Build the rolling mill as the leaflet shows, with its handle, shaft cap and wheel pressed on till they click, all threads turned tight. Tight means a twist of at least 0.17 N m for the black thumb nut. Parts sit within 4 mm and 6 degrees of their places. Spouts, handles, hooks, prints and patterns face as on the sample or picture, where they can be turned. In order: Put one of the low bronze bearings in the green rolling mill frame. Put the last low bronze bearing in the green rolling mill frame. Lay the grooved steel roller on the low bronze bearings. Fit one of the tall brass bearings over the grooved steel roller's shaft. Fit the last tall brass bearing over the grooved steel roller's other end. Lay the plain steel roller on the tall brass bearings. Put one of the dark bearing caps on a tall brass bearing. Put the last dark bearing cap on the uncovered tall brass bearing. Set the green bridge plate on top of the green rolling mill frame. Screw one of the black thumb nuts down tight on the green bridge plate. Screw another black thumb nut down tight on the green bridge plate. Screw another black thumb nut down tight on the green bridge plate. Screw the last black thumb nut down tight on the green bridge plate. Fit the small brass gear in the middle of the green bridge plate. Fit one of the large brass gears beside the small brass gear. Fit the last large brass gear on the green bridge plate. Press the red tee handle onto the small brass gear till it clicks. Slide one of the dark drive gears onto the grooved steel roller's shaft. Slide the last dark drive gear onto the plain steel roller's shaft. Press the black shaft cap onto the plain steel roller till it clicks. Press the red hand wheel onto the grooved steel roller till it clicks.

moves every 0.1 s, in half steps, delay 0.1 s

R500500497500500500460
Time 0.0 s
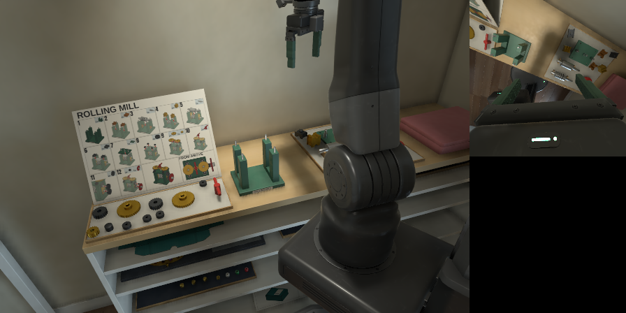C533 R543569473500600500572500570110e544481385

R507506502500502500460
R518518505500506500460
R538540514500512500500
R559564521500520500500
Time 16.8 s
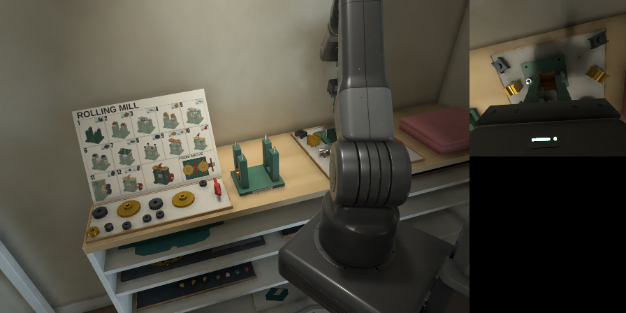C533 R583629507498599515599500513028e559508435

R402472422500494500500
R402472422500494500500
R402472422499496501500
R402474422499496501500
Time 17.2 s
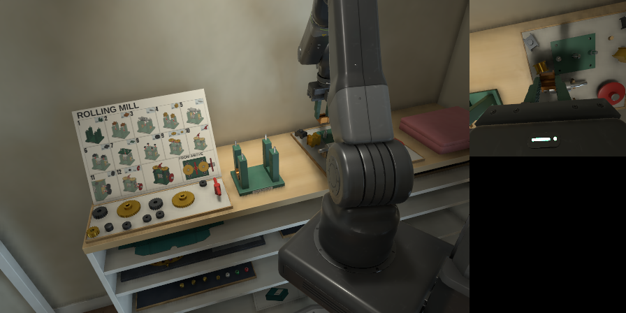C533 R561624490498599514599500517028e548497421

R402474422500496500500
R402472420500496500500
R400472421499494501500
R402474422499494501500
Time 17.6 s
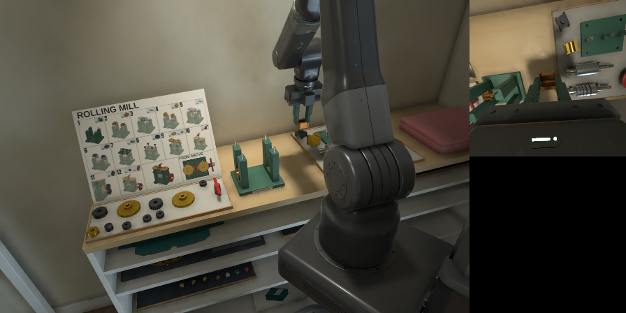C533 R540618473498599514598499519028e539489406

R406482427499496501500
R413490431499496501500
R433498447
R457502466
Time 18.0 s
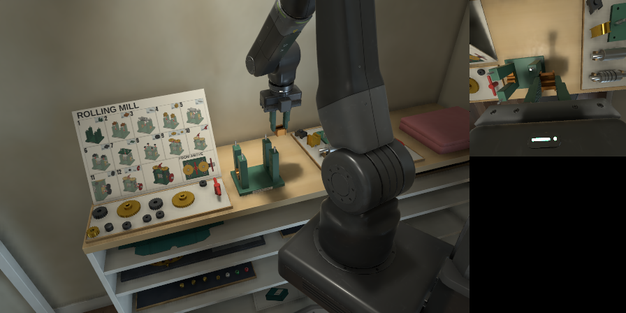C533 R520614458497599514597500523028e533484393

R479502484501498501500
hold
R500498500500500500500
hold
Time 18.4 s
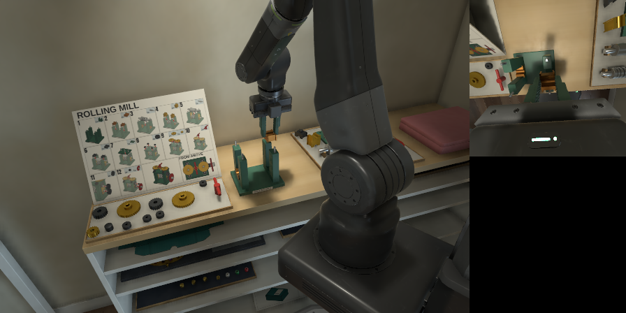C533 R514615453497599514597500524028e531484390

hold
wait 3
R500500500
hold
hold
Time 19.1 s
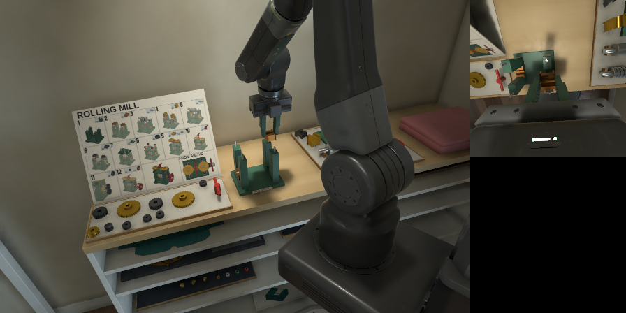C533 R514615453497599514597500524028e531484391

R501498499
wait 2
R501500499
R501508499
R501516499
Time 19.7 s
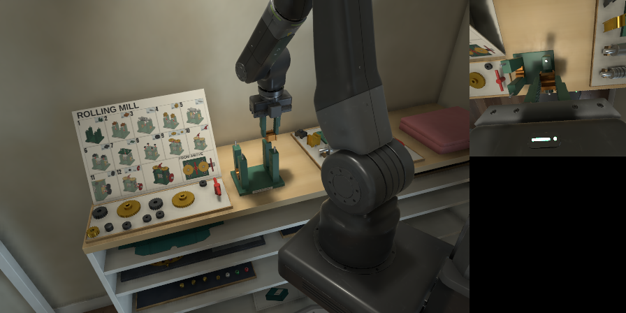C533 R515615453497599514597500524028e531484391

R500526497
R500536497
R500548497
R501560499
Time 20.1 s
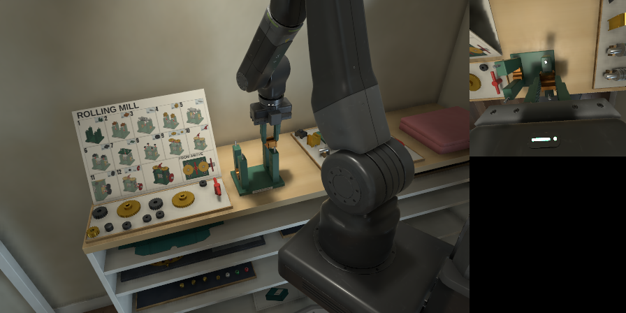C533 R515622453497599514597500524028e528486395

R501568499500502500500
R500572497
R500566497
R501552499
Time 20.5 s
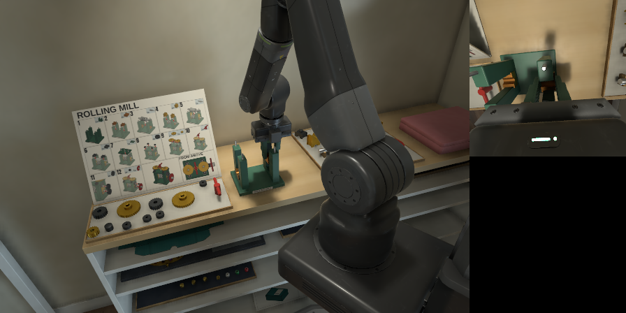C533 R514637453497599514597500523028e521493408

R501534499
R500518497
R500506497
hold
